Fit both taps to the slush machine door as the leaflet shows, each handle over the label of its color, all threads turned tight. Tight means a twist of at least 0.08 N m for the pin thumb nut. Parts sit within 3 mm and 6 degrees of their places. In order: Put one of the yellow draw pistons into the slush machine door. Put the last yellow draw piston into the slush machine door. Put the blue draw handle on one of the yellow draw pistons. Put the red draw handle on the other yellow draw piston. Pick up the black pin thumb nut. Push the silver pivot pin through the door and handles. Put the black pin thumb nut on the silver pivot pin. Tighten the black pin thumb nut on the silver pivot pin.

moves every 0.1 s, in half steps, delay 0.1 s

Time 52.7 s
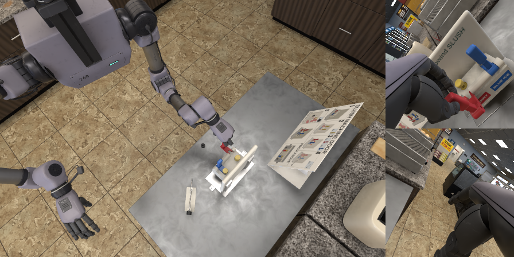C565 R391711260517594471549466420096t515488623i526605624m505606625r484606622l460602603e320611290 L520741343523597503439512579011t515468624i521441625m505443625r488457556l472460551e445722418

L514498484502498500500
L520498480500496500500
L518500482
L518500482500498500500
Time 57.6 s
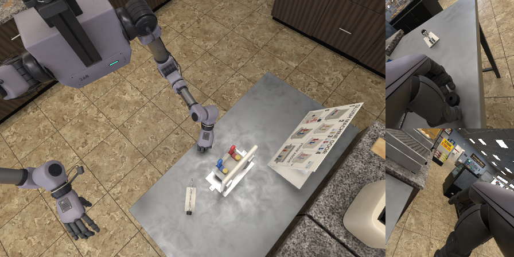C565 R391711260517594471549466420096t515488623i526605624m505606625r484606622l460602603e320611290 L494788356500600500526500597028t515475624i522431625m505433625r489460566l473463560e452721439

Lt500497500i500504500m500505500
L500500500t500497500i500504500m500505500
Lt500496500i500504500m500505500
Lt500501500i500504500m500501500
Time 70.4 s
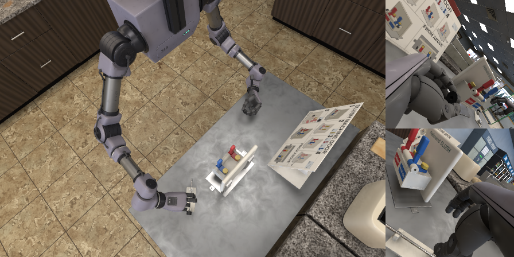C565 R473761281528596502596472498054t515512625i524581626m505581625r489540566l473538560e395706345 L554764395429500430430500571017t515471624i522438625m505440625r488457556l472460550e521723493

R502554500t500509500i499489500m500489500
R504538500t500509500i499494500m500495500
R504518500t500508500i499494500m500495500
Rt500504500m500496500
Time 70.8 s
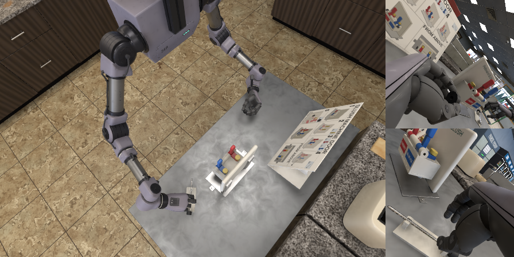C565 R474772281528596502596472499032t515523625i523570626m505570625r489540566l473538560e401710347 L554764395429500430430500571017t515471624i522438625m505440625r488457556l472460550e521723493

Rt500500499m500499500
Rt500506499i500496499m500496499r500500499l500500499
R500504500t500502500i500499500m500499500r500499500l500499500 Lt500487496m500508496
R502522500r500500501l500500501
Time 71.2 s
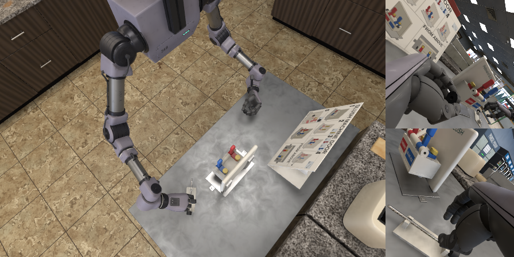C565 R474772281527596501596473499024t515528624i522566625m505567625r489540566l473538559e402710347 L554764395429500430430500571017t515471624i522438625m505440625r488457556l472460550e521724493

R506540500i500501500r500500501l500500501
R508544500
R506540500t500501500i500497500m500498500
R504532500i500499500m500499500
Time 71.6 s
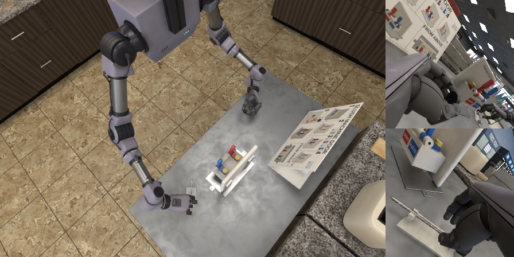C565 R475780281528596502596472499024t515528624i522566625m505566625r489540566l473537560e407712347 L554764395429500430430500571017t515471624i522438625m505441625r488457556l472460550e521724493

R504524500500500500500t500506499i500497499m500497499r500500499l500500499
R502512500t500501500i500498500m500499500
R500504500500502500500t500504500i500496500m500495500
Rt500503500
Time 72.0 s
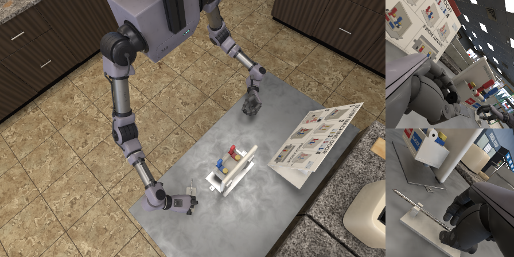C565 R476785281528596502596472498018t515531624i522563625m505564625r489540566l473537559e411712346 L554764395429500430430500571017t515471624i522438625m505441625r488457556l472460550e521724493

R500500500500500500500t500504500i500495500m500495500
Rt500504500i500495500m500495500
Rt500504500i500495500m500495500
Rt500504500i500495500m500495500
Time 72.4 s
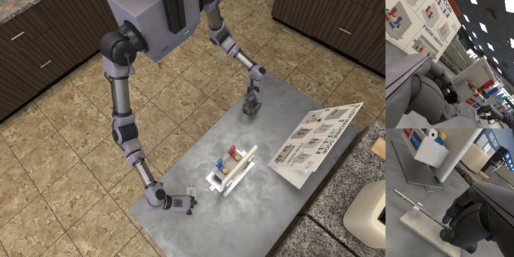C565 R476785281528596501596472498008t515535624i521558625m505558625r489540566l473537559e411712346 L554764395429500430430500571017t515471624i522438625m505441625r488457556l472460550e521724493

Rt500504500i500495500m500495500
Rt500499500i500499500m500495500
Rt500505498i500497498m500498498
Rt501512496i500495497m500497497r500500498l500500498
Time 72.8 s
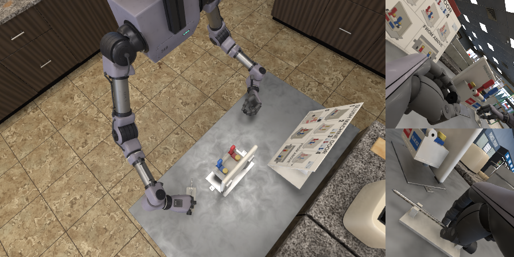C565 R476785281528596501596472498004t515536625i521555626m505553626r489540566l473537559e411712346 L554764395429500430430500571017t515471624i522438625m505441625r488457556l472460550e521723493

Rt502518494i499493497m500495496r500500497
Rt502516494l500500497
Rr500500497
R500496500i499491497m500493497r500500497l500500498
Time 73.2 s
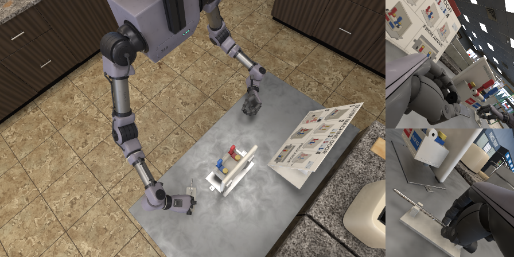C565 R476785281528596501596472498001t515539624i521555625m505554625r489540563l473537557e411712346 L554764395429500430430500571017t515471624i522438625m505441625r488457556l472460550e521724493

R500480500500502500500t501513495l500500498
R500464500500504500500r500500497l500500498
R500460502500512500500
R502460504500522500500t502514495i499492497m500494497r500501497l500501498
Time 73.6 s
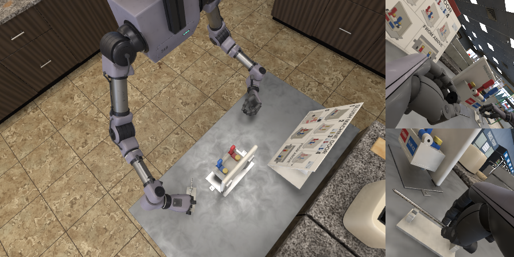C565 R476779281528596501596472495001t515538624i521554625m505554625r489540559l473537554e408712347 L554764395429500430430500571017t515471624i522438625m505441625r488457556l472460550e521723493

R506458510500530500500
R510456512500534500500
R514458516500538500500r500501499l500501499
R518458518500542500500
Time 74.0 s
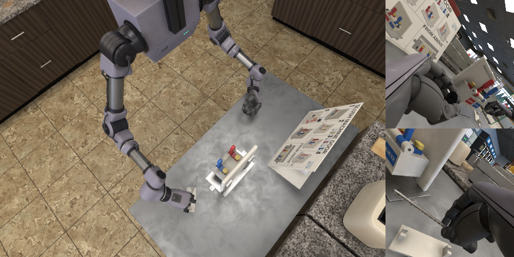C565 R477770283526596494593473473001t515538624i521554625m505554625r488541557l473538553e398714355 L554764395429500430430500571017t515471624i522438625m505441625r488457556l472460550e521723493

R520460522500542498500
R522466522500538498500r500501499l500501499
R524476522500532500500
R524486522500526502500
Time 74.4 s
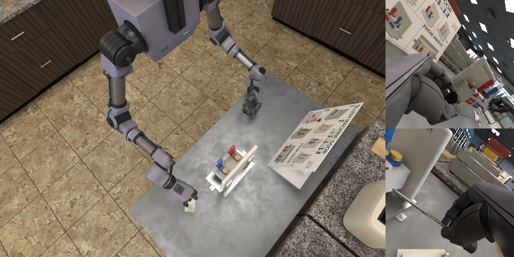C565 R482761288524596486579473445001t515538624i521554625m505554625r488542556l472540551e401721370 L554764395429500430430500571017t515471624i522438625m505441625r488457556l472460550e521724493

R520494520500518502500
R516498518500512500500
R510498510
hold
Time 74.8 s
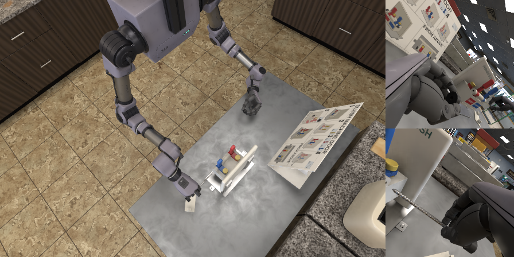C565 R485760291522596484573473437001t515538624i521554625m505554625r488543556l472540551e406724376 L554764395429500430430500571017t515471624i522438625m505441625r488457556l472460550e521723493

hold
hold
R506502506 Lt502486496m500507497
R512502510500498500500
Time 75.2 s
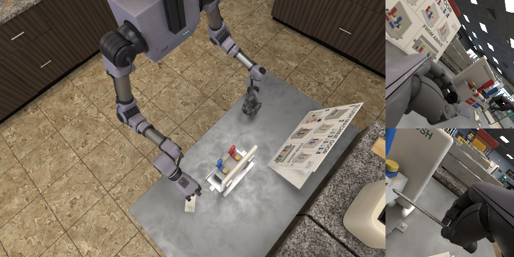C565 R485760291522596484573473438001t515538624i521554625m505554625r488543556l472540551e407724377 L554764395429500430430500571017t515471624i522438625m505441625r488457556l472460550e521724493

R514502512
R510500510
R508500510
R508500508
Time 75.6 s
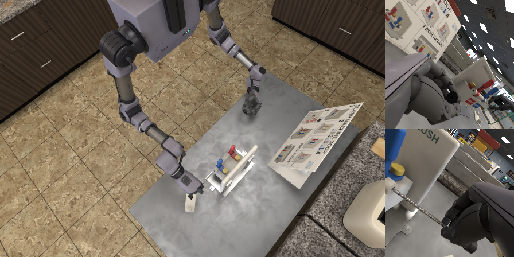C565 R488760294522596484574473438001t515538624i521554625m505554625r488543556l472540551e409725379 L554764395429500430430500571017t516471624i522438625m505441625r488457556l472460550e521724493

hold
hold
R500500500
hold
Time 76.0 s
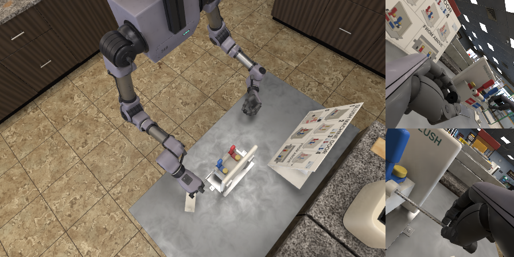C565 R489760295522596484574473438001t515538624i521554625m505554625r488543556l472540551e410726380 L554764395429500430430500571017t516471624i522438625m505441625r488457556l472460550e521723493

hold
Lt500486496
hold
R504500504
R506500504506500504500
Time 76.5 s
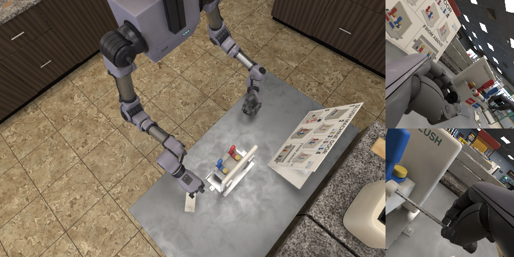C565 R489761295522596484574473438001t515538624i521554625m505554625r488543556l472540551e411726380 L554764395429500430430500571017t515471624i522438625m505441625r488457556l472460550e521724493

R508500500514500514500
R508498498520500520500
R508496498522500522500
R506498500522500522500
